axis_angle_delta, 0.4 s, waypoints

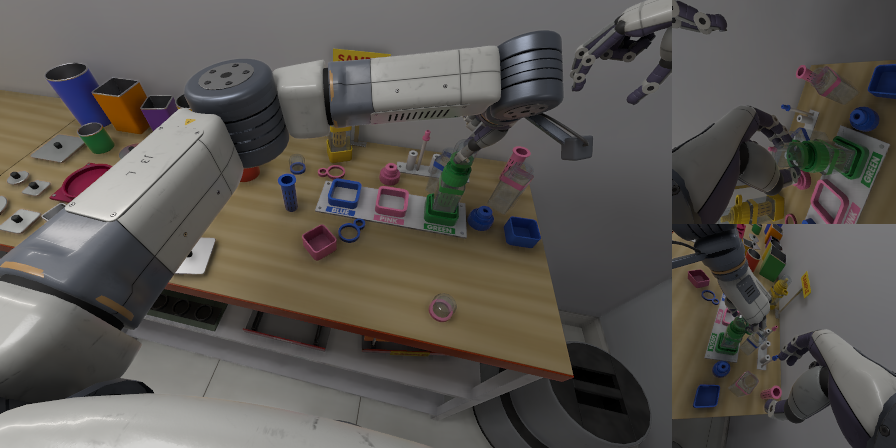R 649 -280 303, 0 0 -100, 40 92 0, 58, tips 15 10 125, 24 83 126, 7 83 125, -10 40 66, -21 39 59. L 614 -113 183, 18 31 -93, -87 50 0, 32, tips 16 -22 124, 23 -69 125, 6 -70 125, -10 -43 56, -22 -42 51. Base. Camera 123 18 533, 60 14 -79, 23 -97 0

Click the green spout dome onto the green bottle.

right position: 0.0 0.0 0.0; gripper: 5.8; thumb: 0.0 0.0 0.0; index: 0.0 0.0 0.0; middle: 0.0 0.0 0.0; ring: 0.0 0.0 0.0; little: 0.0 0.0 0.0
left position: 0.0 -0.1 -2.2; gripper: 1.8; thumb: 0.2 -2.8 -0.8; index: -0.2 1.4 -0.4; middle: 0.0 1.4 -0.5; ring: 0.0 0.1 0.0; little: 0.1 0.1 0.1
